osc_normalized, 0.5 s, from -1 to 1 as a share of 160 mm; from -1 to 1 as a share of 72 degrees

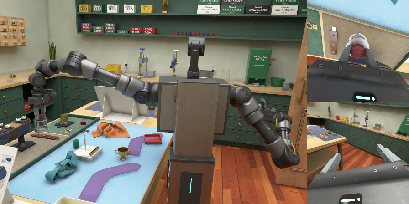R 379 -432 208, 94 33 -7, 34 -86 38, 110. L 62 842 198, -1 0 -100, -98 19 1, 41. Base. Camera -1194 164 654, 96 3 -26, 4 -100 4

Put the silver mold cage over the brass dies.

[0.000, 0.000, 0.000, 0.000, 0.000, 0.000, -1.00, 0.252, -0.089, 0.036, 0.000, 0.000, 0.000, 0.43, 0.000, 0.000, 0.000]
